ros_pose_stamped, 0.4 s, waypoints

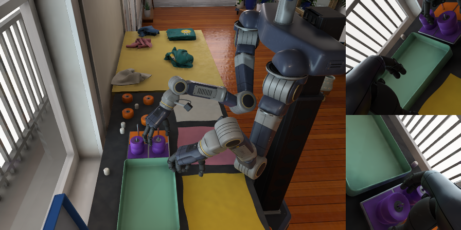R 495 101 92, 0 0 -100, 83 56 0, 75, tips 15 1 124, 24 91 126, 6 92 125, -10 40 66, -21 40 59. L 398 339 153, 0 0 -100, -94 35 0, 75, tips 14 -2 124, 24 -91 126, 6 -92 125, -10 -40 66, -21 -39 60. Base. Camera 484 958 848, -5 -80 -60, -100 6 0
right_pose: {position: {x: 0.4952, y: 0.1015, z: 0.0916}, orientation: {x: -0.469, y: -0.883, z: -0.001, w: 0.002}}
right_gripper: {position: 0.0752}
right_thumb: {thumb_x: 0.0150, thumb_y: 0.0012, thumb_z: 0.1244}
right_index: {index_x: 0.0241, index_y: 0.0912, index_z: 0.1255}
right_middle: {middle_x: 0.0061, middle_y: 0.0916, middle_z: 0.1254}
right_ring: {ring_x: -0.0099, ring_y: 0.0401, ring_z: 0.0661}
right_little: {little_x: -0.0214, little_y: 0.0396, little_z: 0.0593}
left_pose: {position: {x: 0.3978, y: 0.3395, z: 0.1530}, orientation: {x: -0.572, y: 0.820, z: -0.002, w: 0.001}}
left_gripper: {position: 0.0745}
left_thumb: {thumb_x: 0.0144, thumb_y: -0.0019, thumb_z: 0.1242}
left_index: {index_x: 0.0238, index_y: -0.0913, index_z: 0.1255}
left_middle: {middle_x: 0.0063, middle_y: -0.0915, middle_z: 0.1254}
left_ring: {ring_x: -0.0098, ring_y: -0.0401, ring_z: 0.0662}
left_little: {little_x: -0.0214, little_y: -0.0388, little_z: 0.0596}
base: {forward: 0.0000, left: 0.0000, turn_left: 0.000}

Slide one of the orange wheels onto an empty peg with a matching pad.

right_pose: {position: {x: 0.4993, y: 0.0862, z: 0.1344}, orientation: {x: -0.478, y: -0.878, z: -0.001, w: 0.002}}
right_gripper: {position: 0.0756}
right_thumb: {thumb_x: 0.0152, thumb_y: 0.0010, thumb_z: 0.1243}
right_index: {index_x: 0.0240, index_y: 0.0914, index_z: 0.1255}
right_middle: {middle_x: 0.0060, middle_y: 0.0923, middle_z: 0.1253}
right_ring: {ring_x: -0.0099, ring_y: 0.0400, ring_z: 0.0659}
right_little: {little_x: -0.0210, little_y: 0.0392, little_z: 0.0597}
left_gripper: {position: 0.0741}
left_thumb: {thumb_x: 0.0145, thumb_y: -0.0015, thumb_z: 0.1242}
left_index: {index_x: 0.0238, index_y: -0.0915, index_z: 0.1255}
left_middle: {middle_x: 0.0062, middle_y: -0.0917, middle_z: 0.1254}
left_ring: {ring_x: -0.0099, ring_y: -0.0401, ring_z: 0.0659}
left_little: {little_x: -0.0210, little_y: -0.0393, little_z: 0.0592}
base: {forward: -0.0001, left: 0.0000, turn_left: 0.000}
